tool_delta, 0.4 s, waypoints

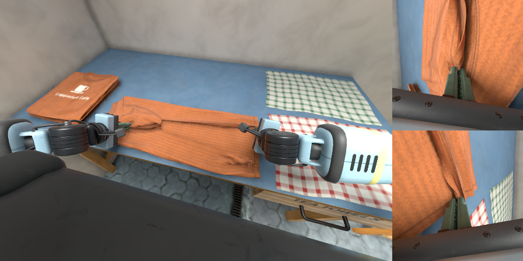R 245 427 304, 18 67 72, 18 -74 65, 3. L -284 427 327, 19 67 72, -17 74 -65, 3. Base. Head 14 54. Camera 1252, 0 81 58, 100 0 0

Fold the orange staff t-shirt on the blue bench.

R501500488500500500523 L500501487500500500522 B500500500 E500499
